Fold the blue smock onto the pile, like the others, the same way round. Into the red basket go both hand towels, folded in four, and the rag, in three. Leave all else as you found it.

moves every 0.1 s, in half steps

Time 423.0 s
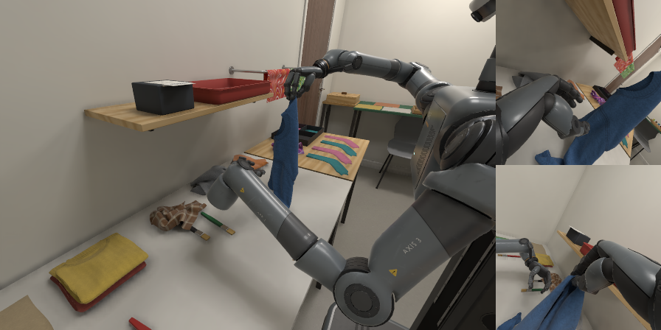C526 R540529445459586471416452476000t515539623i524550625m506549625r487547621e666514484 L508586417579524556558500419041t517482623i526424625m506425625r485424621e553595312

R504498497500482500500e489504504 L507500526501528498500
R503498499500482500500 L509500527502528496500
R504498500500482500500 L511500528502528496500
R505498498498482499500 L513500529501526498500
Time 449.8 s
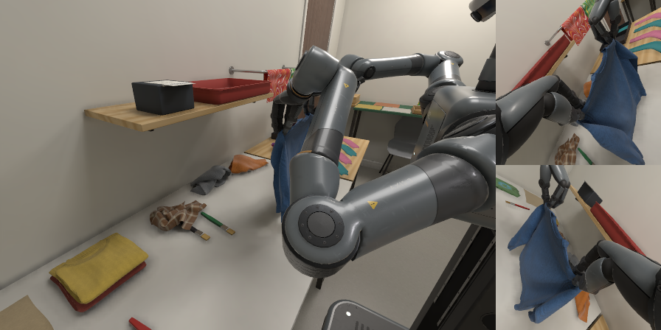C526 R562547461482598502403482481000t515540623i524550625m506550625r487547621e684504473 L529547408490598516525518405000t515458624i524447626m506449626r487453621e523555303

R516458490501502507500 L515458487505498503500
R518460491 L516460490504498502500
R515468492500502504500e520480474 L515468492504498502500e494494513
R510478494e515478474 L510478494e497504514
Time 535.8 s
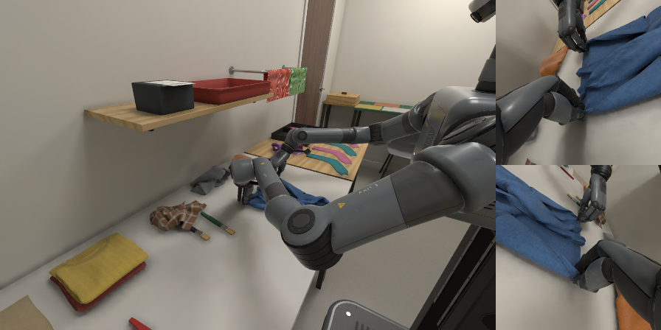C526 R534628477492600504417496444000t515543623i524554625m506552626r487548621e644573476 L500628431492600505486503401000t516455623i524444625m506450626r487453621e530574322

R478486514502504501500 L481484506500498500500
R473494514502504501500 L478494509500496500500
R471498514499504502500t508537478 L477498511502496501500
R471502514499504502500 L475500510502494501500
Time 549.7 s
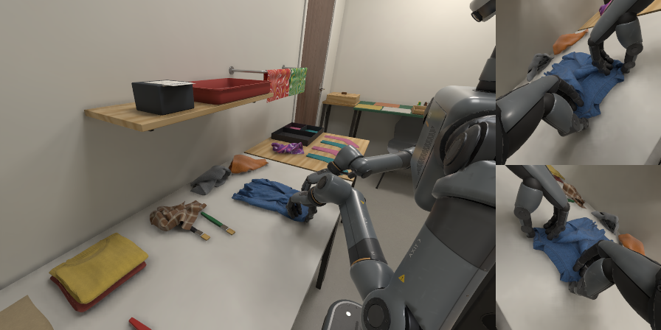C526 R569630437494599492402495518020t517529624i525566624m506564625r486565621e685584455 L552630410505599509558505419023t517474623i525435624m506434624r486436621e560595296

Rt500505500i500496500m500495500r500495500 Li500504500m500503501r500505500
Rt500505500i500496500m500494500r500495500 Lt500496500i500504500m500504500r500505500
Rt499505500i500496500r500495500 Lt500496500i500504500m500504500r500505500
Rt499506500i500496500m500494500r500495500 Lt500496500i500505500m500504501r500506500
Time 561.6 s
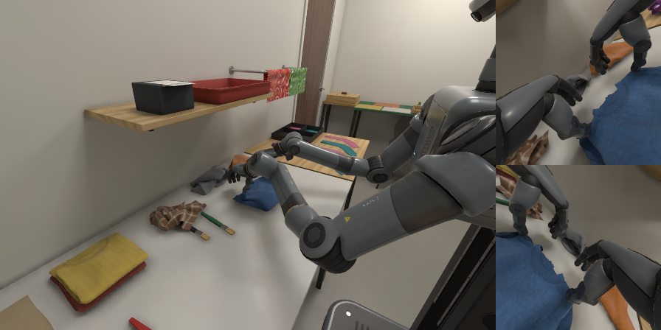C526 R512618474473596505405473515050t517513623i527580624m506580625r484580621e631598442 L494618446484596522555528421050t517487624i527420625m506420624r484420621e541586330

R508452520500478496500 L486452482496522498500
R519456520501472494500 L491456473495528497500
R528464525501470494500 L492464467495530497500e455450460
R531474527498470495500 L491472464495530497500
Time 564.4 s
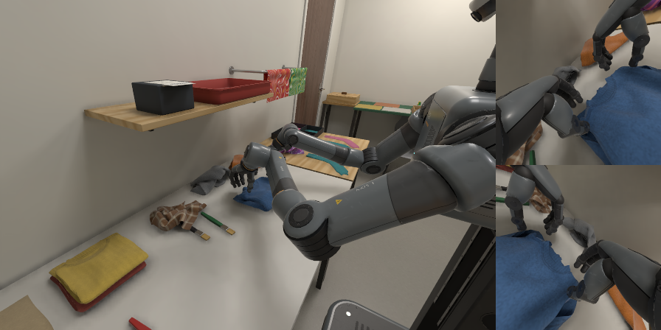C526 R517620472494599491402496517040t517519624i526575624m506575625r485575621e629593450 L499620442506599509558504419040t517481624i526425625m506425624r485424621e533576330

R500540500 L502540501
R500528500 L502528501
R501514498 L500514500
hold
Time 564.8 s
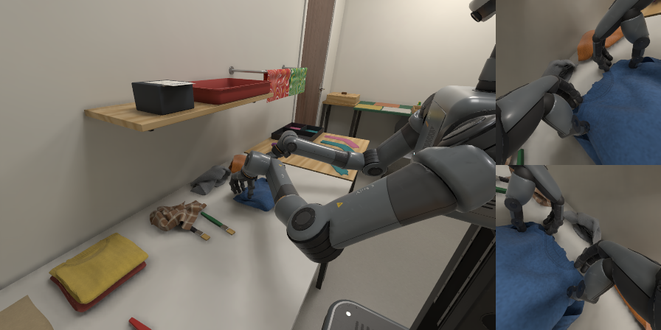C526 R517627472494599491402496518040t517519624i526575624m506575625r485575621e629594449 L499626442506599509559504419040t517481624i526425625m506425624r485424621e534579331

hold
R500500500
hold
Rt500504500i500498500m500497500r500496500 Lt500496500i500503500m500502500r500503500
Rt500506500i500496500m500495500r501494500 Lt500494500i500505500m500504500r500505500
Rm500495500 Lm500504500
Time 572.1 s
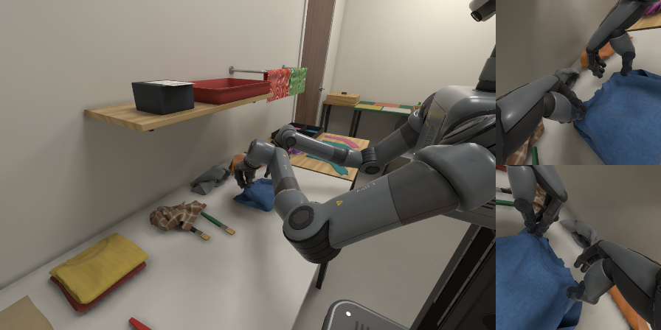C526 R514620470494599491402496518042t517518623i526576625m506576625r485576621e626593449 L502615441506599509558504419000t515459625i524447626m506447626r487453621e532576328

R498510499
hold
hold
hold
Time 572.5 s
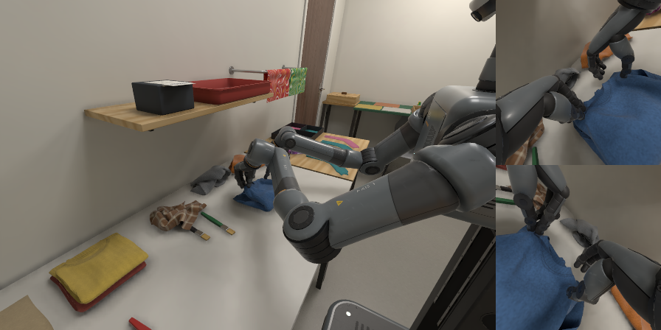C526 R514621469494599491402496518042t517518623i526576625m506576625r485576621e626593449 L502615441506599509558504419000t515459625i524447626m506447626r487453621e532576328

R502514501
R503528499
R503536499
R503532499
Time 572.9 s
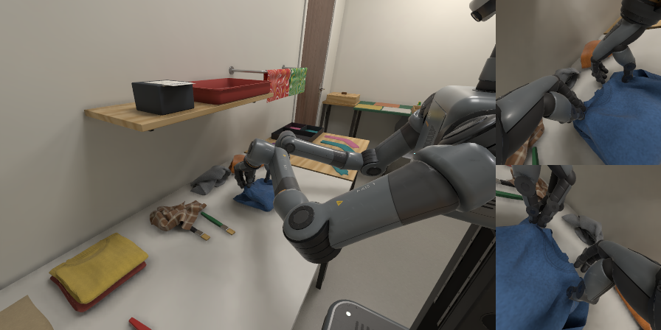C526 R515627469494599491402496518042t517518623i526576625m506576625r485576621e627594448 L502615441506599509558504419000t515459625i524447626m506447626r487453621e532576328

R500520500
R500506500
hold
Rt499500500
Rt499502500i500497500m500497500r500497500
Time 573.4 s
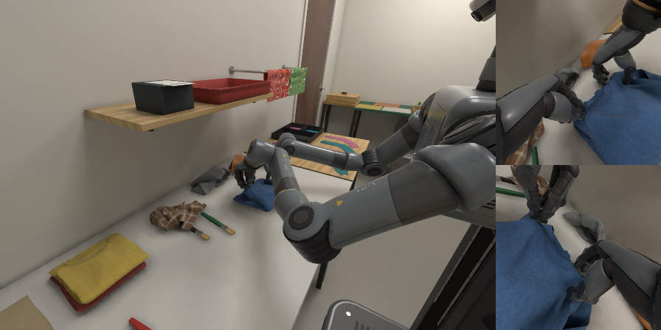C526 R515628469494599491402496518042t517518623i526575625m506576625r485576621e627594448 L502615441506599509558504419000t515459625i524447626m506447626r487453621e532576328

Rt500505500i500495500m500495500r500495500
Ri500495500m500495500r500495500
Rt500504500i500495500m500495500r500495500
Rt500503500i500495500m500495500r500495500
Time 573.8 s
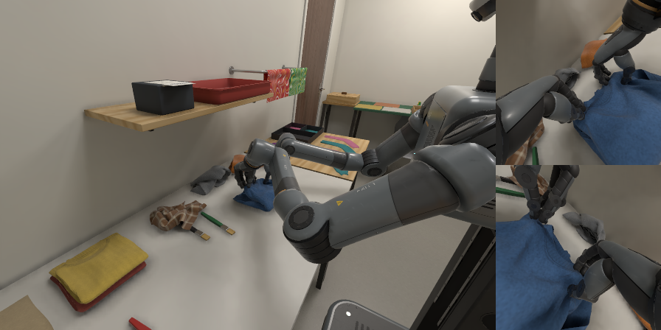C526 R515628469494599491402496518031t517522623i526569625m506570625r485570621e627594448 L502615441506599509558504419000t515459625i524447626m506447626r487453621e532576328

Rt500503500i499495500m500495500r500495500
Rt500504500i499495500m500495500r500495500
Rt500504500i499495500m500495500r500495500
Rt500504500i499494500m500495500r500495500
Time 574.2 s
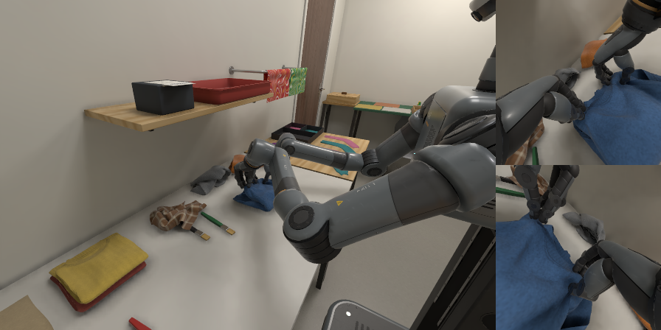C526 R515628469494599491402496518021t517525624i525563625m506564625r486564621e627594448 L502615441506599509558504419000t515459625i524447626m506447626r487453621e532576328

Rt500504500i499494500m500495500r500494500
Rt500505500i499494500m500495500r500494500
Rt500505500i499494500m500494500r501494500
Rt500505500i499494500m500494500r501494500
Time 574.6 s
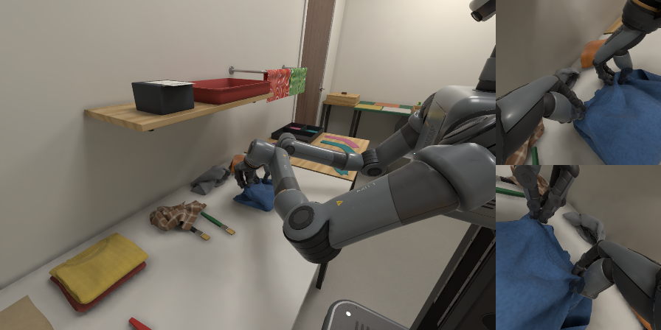C526 R515628469494599491402496518010t517530624i524556625m506557625r487557621e627594448 L502615441506599509558504419000t515459625i524447626m506447626r487453621e532576328

Rt500505500i499493500m500494500r501494500
Rt499505500i499493499m500494500r501494500
Rt499506500i499494499m500494500r501494499
Rt500506500m500494500
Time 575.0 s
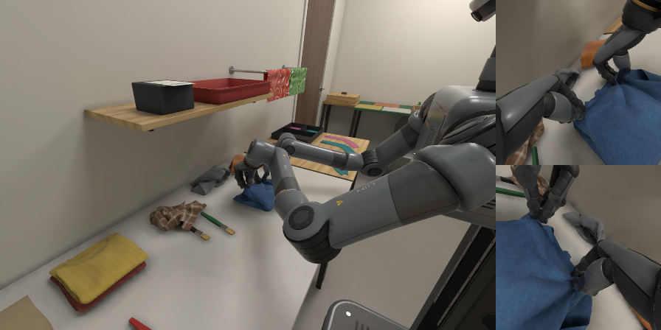C526 R515628469494599491402496518000t517534624i524550625m506550625r487549621e627594448 L502615441506599509558504419000t515459625i524447626m506447626r487453621e532576328

Rt500507499m500496499
Rt501511497i500495498m500496498
Rt503527489i499485493m500492495r500499500
Rt505539480i498476489m500488493
Rt506543476i498474486m500486492
Ri498474486
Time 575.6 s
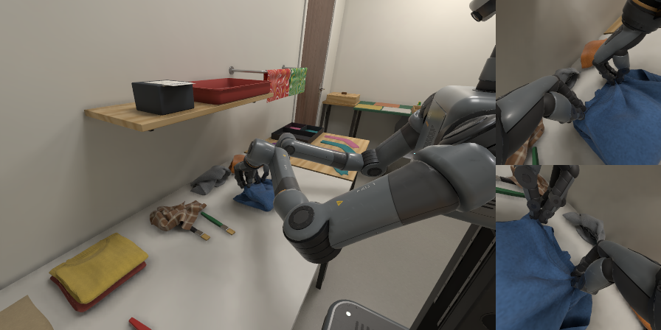C526 R515628469494599491402496518000t516537624i524550625m506549625r487548621e627594448 L502615441506599509558504419000t515459625i524447626m506447626r487453621e532576328

Ri498474486
hold
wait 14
R500492500 L501496498
R502482501 L503494499
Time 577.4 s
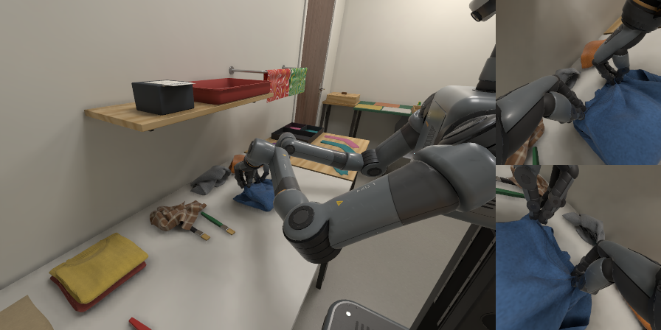C526 R515627469494599491402496518000t516537624i524550625m506549625r487547621e627594448 L502614440506599509558504419000t515459625i524447626m506447626r487453621e532575328

R503470499 L504492497
R505464498 L506490496
R508460497 L506488496
R509460495 L506488496
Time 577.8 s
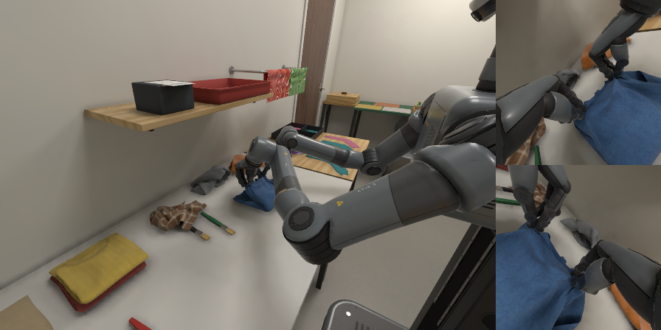C526 R516619469494599491402495518000t516538624i524550625m506549625r487547621e628594449 L503612440506599509559504419000t515459625i524447626m506447626r487453621e531575327

R512462495 L506488496
R513464491 L506488496
R516466490 L506488496
R519466489 L506488496
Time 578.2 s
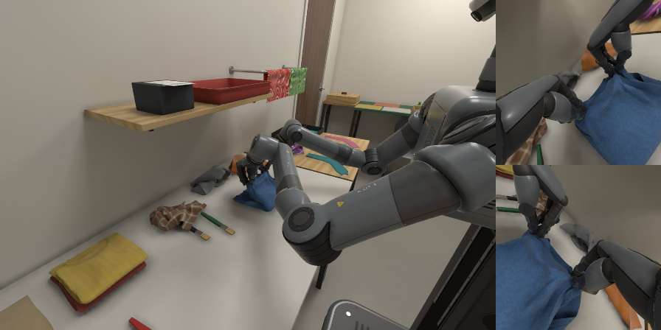C526 R519612467494599491402495518000t516538624i524550625m506549625r487547621e629594450 L504610439506599509558504419000t515459625i524447626m506447626r487453621e531575326

R516472490 L504490496
R512482493 L504492497
R506492496
hold
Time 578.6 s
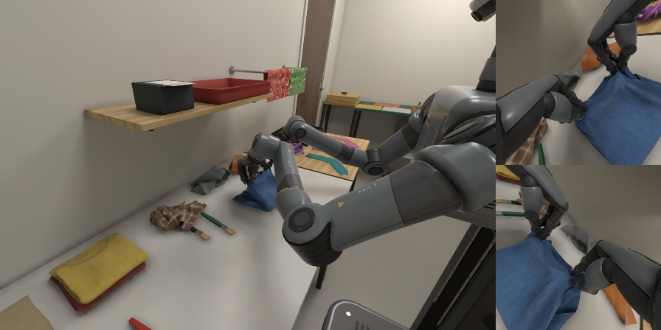C526 R521608466494599491402495518000t516538624i524550625m506549625r487547621e630594450 L505608439506599509559504419000t515459625i524447626m506447626r487453621e531575325

hold
hold
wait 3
R509490495 L507490495
R519480489 L516480490
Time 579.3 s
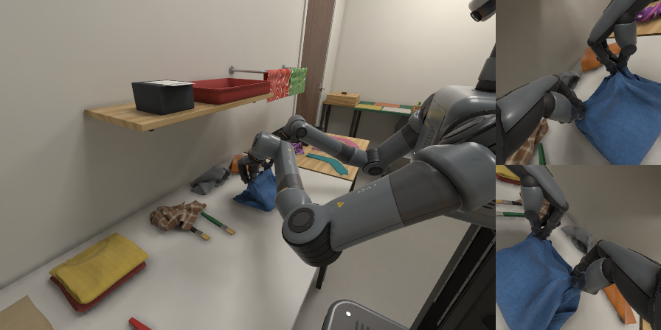C526 R522607465494599491402496517000t516538624i524550625m506549625r487547621e631594450 L506607438506599509558504419000t515459625i524447626m506447626r487453621e531575325

R531470482 L529470483
R538464477 L540464477
R545466473 L545464473
R545470471 L545470471
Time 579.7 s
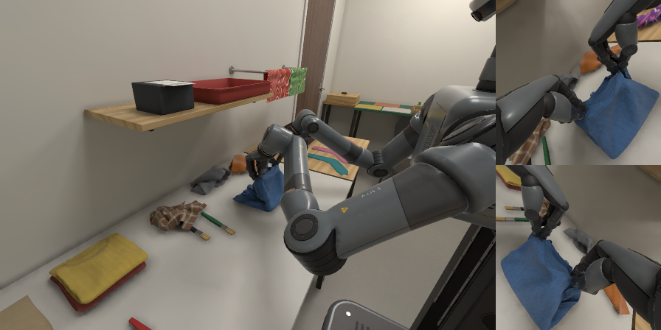C526 R531600460494599492402495517000t516538624i524550625m506549625r487547621e635596449 L514600433505599509559504419000t515459625i524447626m506447626r487453621e531575321

R548474470 L548474470
R549478468 L548480470
R552482468 L551484469e503502477
R552488468 L552488468
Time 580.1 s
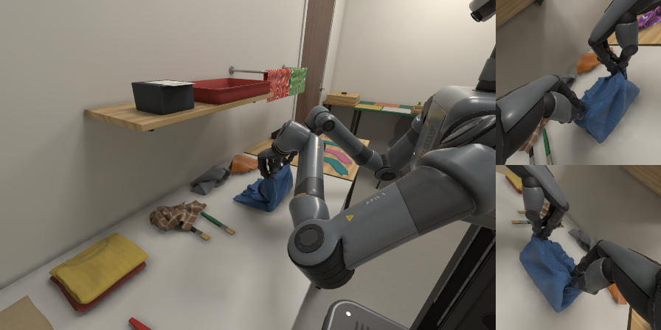C526 R542596453494599492402495518000t516538624i524550625m506549625r487547621e642599447 L525596426505599509559504419000t515459625i524447626m506447626r487453621e532576315

R552496468499500497500 L552496468498500499500
R552504468497500496500 L551504469497500496500
R552512468496500494500 L551514469496500496500
R549518468496500494500 L549520468496500496500
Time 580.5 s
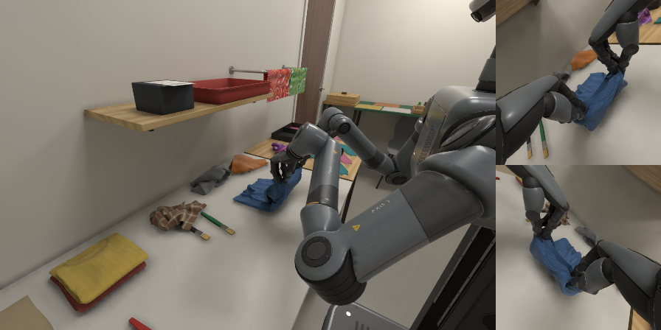C526 R553597446496599490402498518000t516538624i524550625m506549625r487547621e651601443 L536598419507599507559502419000t515459625i524447626m506447626r487453621e534578310

R546524469 L548524470497500496500
R545528471497500496500 L545528471498500495500
R545532473496500494500 L545534473496500494500
R542536474496498494500 L542536474496502496500
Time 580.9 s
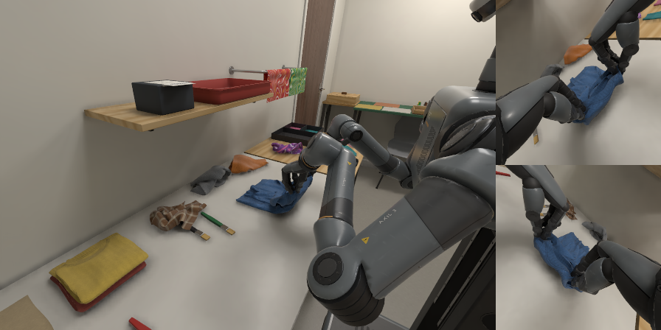C526 R563604440499599488402502518000t516538624i524550625m506549625r487547621e663602437 L546604413511599505559498419000t515458625i524447626m506447626r487453621e539582305

R538540477496498494500 L538540477497502496500
R537544476 L536544477497500496500
R533546478497500496500 L533548478498500495500e519508476
R532550480496500494500 L530550479496500494500
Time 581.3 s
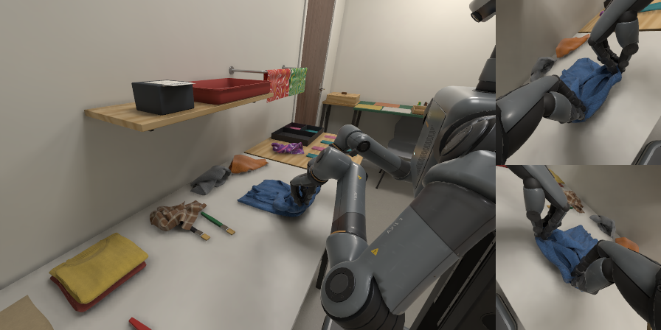C526 R570614435503599486402505517000t516538624i524550625m506549625r487547621e674601432 L554614408514599503558495419000t515458625i524447626m506446626r487453621e543584300

R527554482496500494500 L526554484
R522552486497500496500 L522554486497500496500
R516544490497500496500 L518544491497500496500
R512532495 L510532494
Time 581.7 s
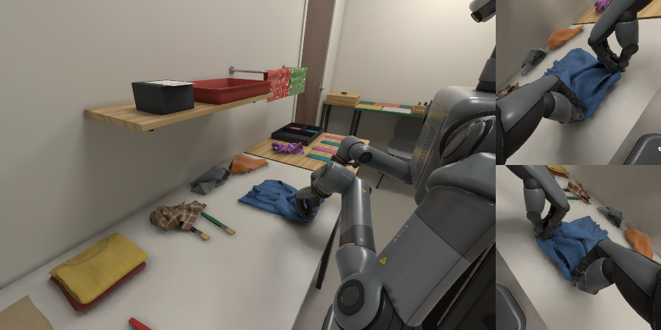C526 R575624432506599484402509517000t516538624i524550625m506549625r487547621e681599428 L558624406517599502558491419000t515458625i524447626m506446626r487453621e548586296

R505518498 L504518496
R501506498
hold
hold
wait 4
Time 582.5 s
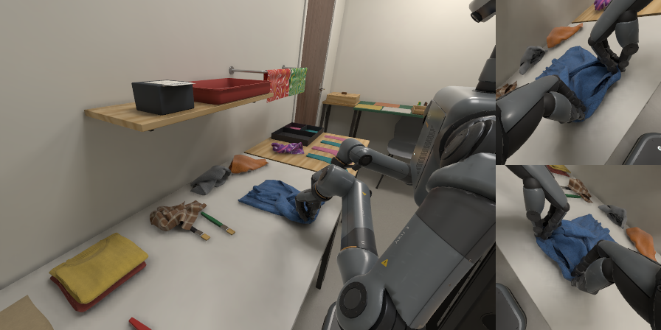C526 R575625432506599484402509517000t516538624i524550625m506549625r487547621e683599427 L558625405517599501558491419000t515458625i524447626m506446626r487453621e549587295

hold
R501498498t506537480i498478489m500489493r500503501 Lt507460478i498524488m500512493r500497500
Rt503515493i500500499m500505498r499509501 L503498499t504485492i500505497m500498497r499488501
R504500497t501488499i502519500m500519500r498525501 L505498498t502516499i502483500m500484499r498477502
R504500496t501478500i502524500m500522500r498527500 L506500496t502525500i502482499m500479500r498477500
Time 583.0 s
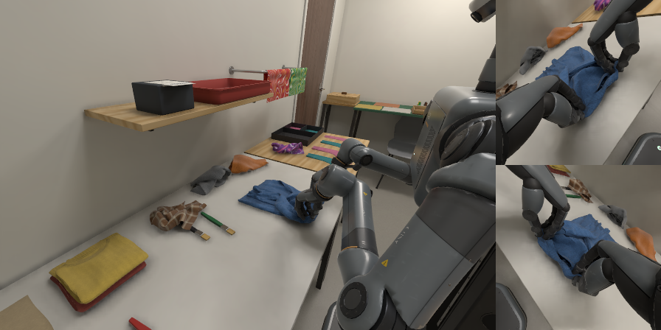C526 R576625432506599484402509517007t517536622i525560625m506560625r486563622e683599427 L559625405517599501558491419007t516462623i525440625m506437624r486437623e549587295

R506498496t501472502i502523499m500524500 L506500496t502531500i502476499m500482500r499485499
R505498498t500484501m500514499e504498491 L504498497t500518500i501486499m500489500r499491499
R505498498t500495500m500506499 L504498497t500506500i501494500r499494499
R504498497i500501500m500501500 L504498496
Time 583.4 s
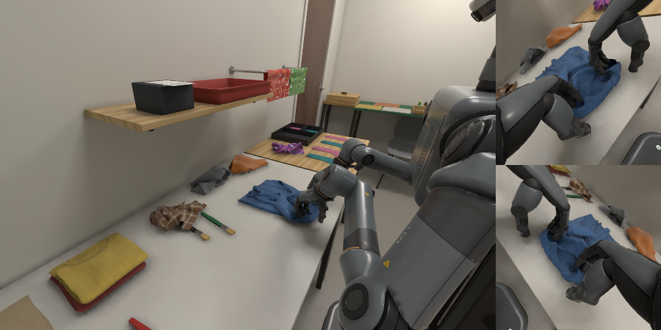C526 R577625431506599484402509517046t517515623i526578624m506578624r485577621e684598425 L560625404517599501558491419047t517485624i526422625m506422625r485424621e549587295

R504498497
L503500499t500499500r500499500
R501500498
hold
hold
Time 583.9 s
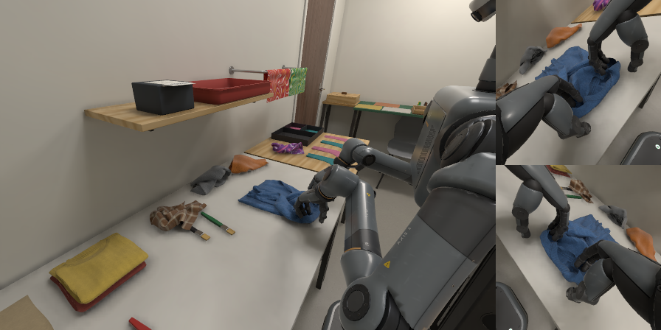C526 R577625431506599484402509517045t517516623i526577625m506578624r485577621e684598425 L560625404517599501558491419045t517484624i526422625m506422625r485423621e550587294

L500498500
R500498500 L500496500
R499484502500496500500 L500482500500504500500
R495466506498490499500 L495466502500508500500
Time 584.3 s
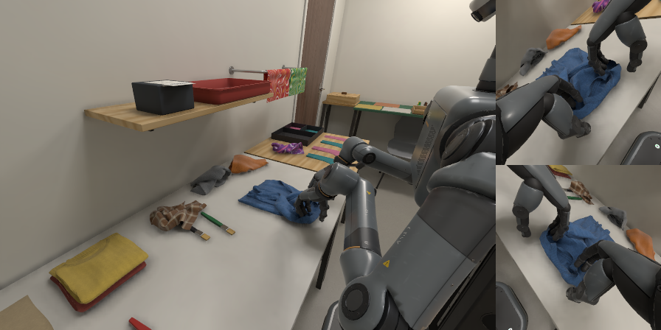C526 R577622431506598484402509515045t517516623i526577625m506578624r485577621e684598426 L560622404517599501556491418045t517484624i526422625m506422625r485423621e549587295

R488448516499484502500e461518503 L484448505504514502500
R480438526500480504500e428534460 L471436508505520503500
R474442534501480507500e422530473 L454442511505524503500
R467454544503478508500e436516517 L442454514507524504500
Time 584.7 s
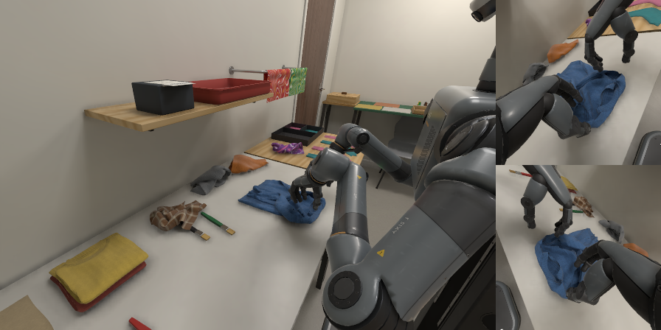C526 R572610437504599485400504501045t517516623i526577625m506578624r485577621e672603423 L553610406515599502543496410045t517484624i526422625m506422625r485423621e542580295

R465474552505476509500 L438474516505524507500
R466488555507476508500 L438488516504526511500
R466496555508476506500 L437494516504526511500
R465496557508474506500 L433496514504526511500
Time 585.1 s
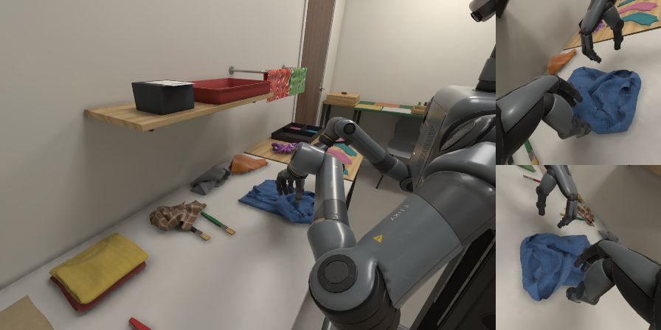C526 R565608449501600490402500482045t517516623i526577625m506578624r485577621e662603433 L539607409508600503526501403045t517484624i526422625m506422625r485423621e535572294

R462496559510474507500 L429498514504526511500
R461498561509476509500 L430498515504526511500
R461500561507476508500 L431498517504526511500
R462500559508476506500 L432498520502526510500
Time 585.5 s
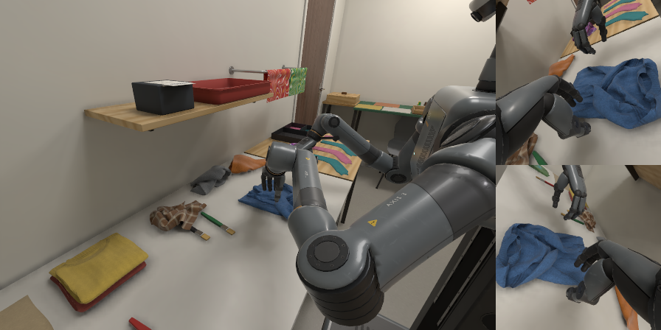C526 R556607462497600496407496464045t517516623i526577625m506578624r485577621e654600444 L524607413501600504506504400045t517484624i526422625m506422625r485423621e530565297

R462502555509474504500e457482541 L431502522500526509500
R459504551509474504500 L428506525501524507500
R458510549507474504500 L426510528499524506500
R460516545508476502500 L429514527498522508500
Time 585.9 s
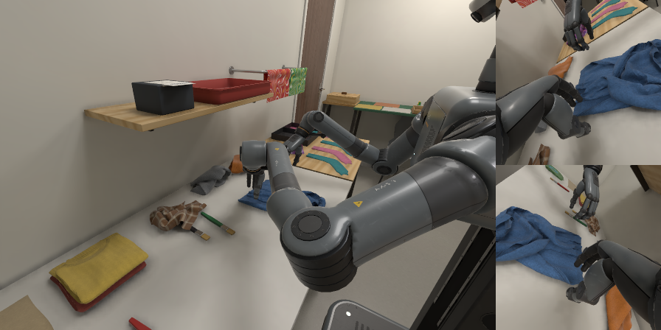C526 R547608473495600502416496446045t517516623i526577625m506578624r485577621e645595453 L508609419497600504487503401045t517484624i526422625m506422625r485423621e525561305

R467516535506480501500 L444514524499518506500
R477512524504486500500 L460512518500514504500
R488506512502492501500 L480506508
hold
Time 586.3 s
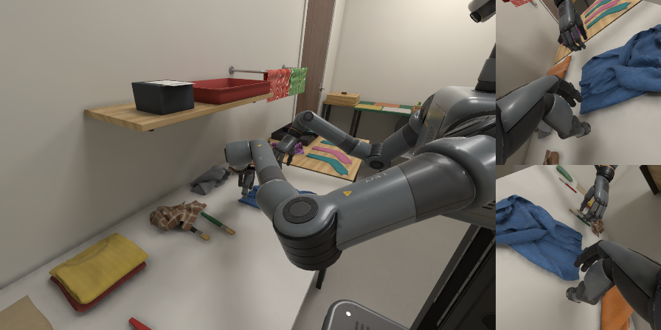C526 R543611478494600503421498438045t517516623i526577625m506578624r485577621e639591458 L500611422494600504479503402045t517484624i526422625m506422625r485423621e524561312

hold
hold
R498504495t500503500i500498500m500498500r500497500 L498504508t500497500i500504500m500503500r500502500
R492512489t500505500i500495500m500495500r500495500 L493508519t500495500i499506500m500505500r500505500
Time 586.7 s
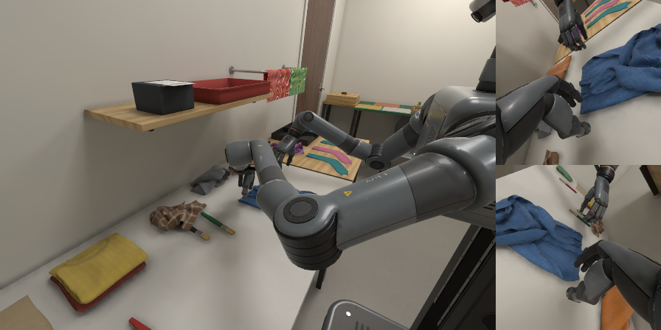C526 R542611477494600504421497438043t517517623i526576625m506577624r485576621e639592458 L500611423494600504479503402043t517483624i526424625m506424625r485423621e524561313

R488520483t500505500 L490514529t500495500m500505500
R486526482t500501500i500499500m500500501 L490518533501498503500t500490498i500505499m500503499
R488530483t500509499i500496500m500498500 L492524534501496503500t500498500i500501500m500501500
R490532484t500501500i500499500 L494530530502496501500i500499500e502506532
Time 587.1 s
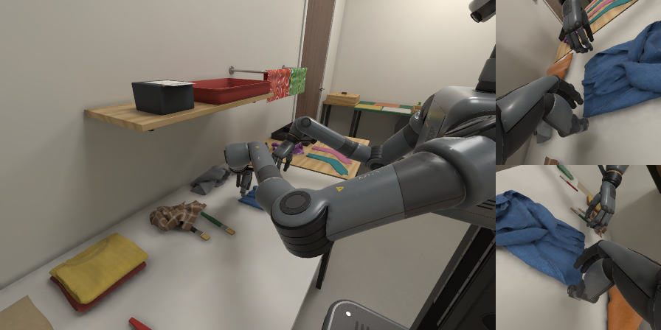C526 R540617473494600504421498438033t517523623i526572625m506574625r485573621e638593456 L498616430493600504481503402032t517476623i526429625m506427624r485427621e524563320

R495536488t500506499i500496499m500497499 L496536522
R496536494t500497501i500501500m500499500 L498538517501498503500
R497538496 L501544512
R499536497 L501542507
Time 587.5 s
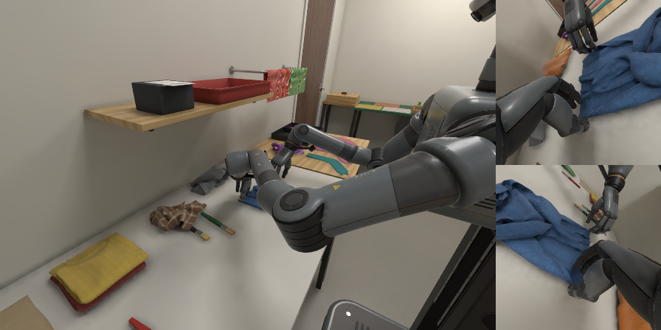C526 R539625472494600503421498438034t517522624i526572624m506572625r485573621e639594453 L498625433492600504482503402034t517478624i526428625m506427625r485427621e525565325

R501528498t500499500 L501534503
R500520500 L502524501
R500510500
L500504500
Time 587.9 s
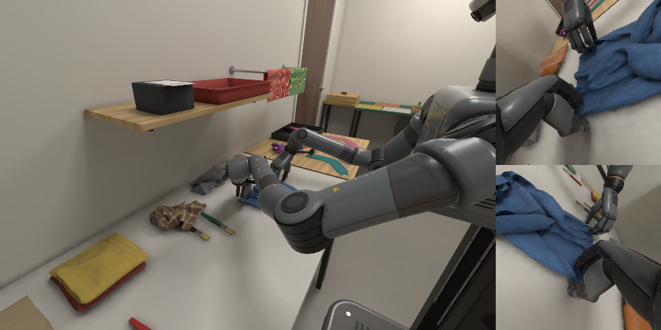C526 R539629472494600504421497438034t517522624i526572624m506572625r485573621e639595453 L498629434492600504482503402034t517478624i526428625m506427625r485427621e526568326

L500500500
hold
R500500500
R500502500 L500502500
R500504500
R500504500 L500504500
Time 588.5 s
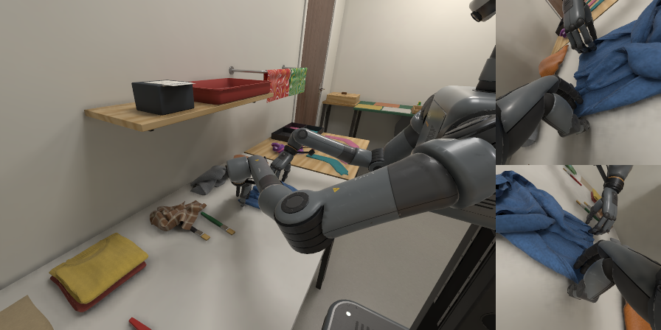C526 R539629472494600504421497438034t517522624i526572624m506572625r485573621e639595453 L498629434492600504482503402034t517478624i526428625m506427625r485427621e526568326

R500504500 L500504500
R500504500 L500506500
R500504500
L500504500
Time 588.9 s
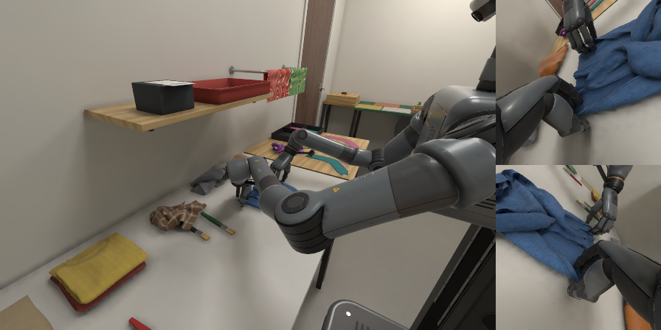C526 R539630472494600504421497438034t517522624i526572624m506572625r485573621e639595452 L498630434492600505482503402034t517478624i526428625m506427625r485427621e527568327

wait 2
Rt500505500i500496500m500495500r501494500 Lt500494500i500505500m500505500r500504500
hold
Rt500505500i500496500m500495500r501494500 Li500505500m500505500r500504500
Rt500504500i500496500m500495500r501494500 Lt500495500i499505500m500505500r500504500
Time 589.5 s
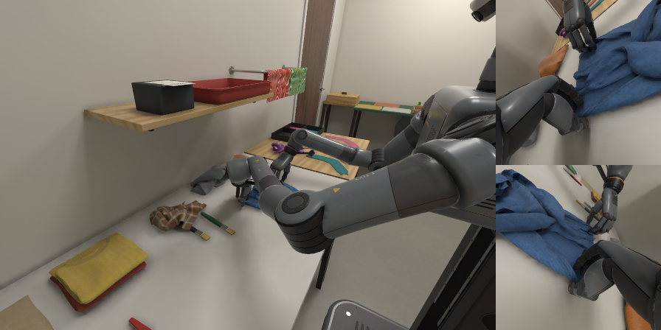C526 R539630472494600503421497438026t517526624i526569624m506567625r486567621e639595452 L498630434492600505482503402025t517474624i525432625m506432625r485431621e527568327

Rt500504500i500496500m500495500r501494500 Lt500496500i499505500m500505500r500504500
R500504500t500504500i500496500m500495500r501494499 Lt500495500i499506500m500505500r500504500
Rt500504500i500495500m500495500r501494499 Lt500495500i499506500m500505500r500504500
Rt500504500i500495500m500495500r501494500 L499506497t500495500i499506500m500505500r500504500
